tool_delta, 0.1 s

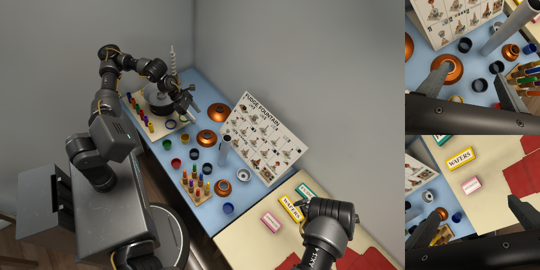R 375 778 176, 10 97 21, 34 17 -93, 110. L 4 890 696, 63 73 -28, -26 -14 -96, 74. Base. Camera 1867, 3 83 55, 100 -4 0

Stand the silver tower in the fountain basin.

R500500500 L537530532490510514500 B500500500
